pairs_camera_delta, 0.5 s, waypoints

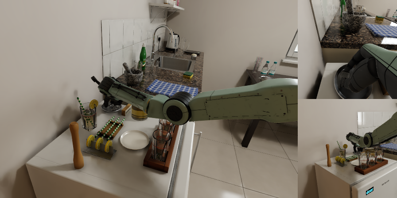R -231 28 1013, -48 60 64, 59 -32 74, 8, tips 19 36 148, 22 74 150, 8 52 86, -13 49 76. Camera 527, 9 -89 -45

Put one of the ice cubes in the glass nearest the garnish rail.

position x=+1 y=-11 z=-5 grip=-8 thumb thumb_x=+2 thumb_y=+16 thumb_z=-5 index index_x=+2 index_y=-14 index_z=-5 middle middle_x=+0 middle_y=+0 middle_z=-7 ring ring_x=+0 ring_y=+1 ring_z=-6
